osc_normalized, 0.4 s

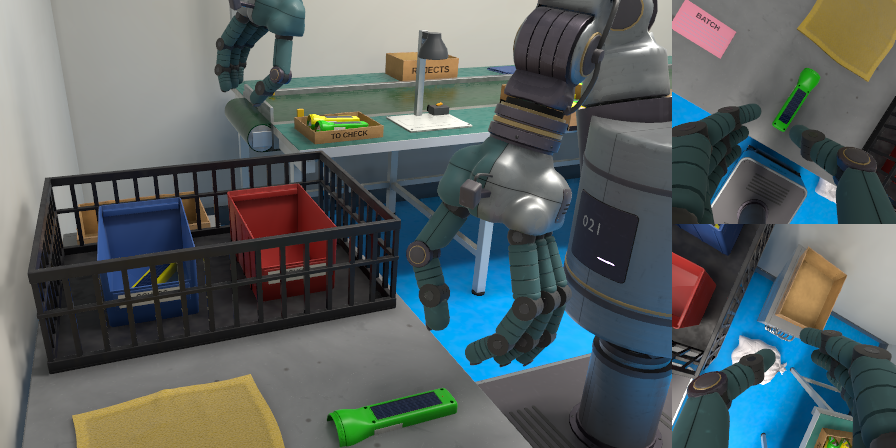R 728 -514 1030, 31 -15 -94, 41 -87 27, 56, tips 0 -28 232, 37 36 235, 0 56 235, -37 86 235. L 645 263 886, 30 5 -95, 54 -83 13, 65, tips 0 23 232, 37 -47 234, 0 -70 234, -37 -86 235. Camera 1023 835 1318, -32 -85 -41, -94 34 1

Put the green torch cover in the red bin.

[-0.003, -0.002, 0.002, 0.000, 0.000, 0.000, 0.44, 0.000, 0.000, 0.000, 0.000, 0.000, 0.000, 0.000, 0.000, 0.000, 0.000, 0.000, 0.000, 0.124, -0.047, -0.109, -0.017, 0.111, -0.002, 0.36, 0.000, 0.000, 0.000, 0.000, 0.000, 0.000, 0.000, 0.000, 0.000, 0.000, 0.000, 0.000]
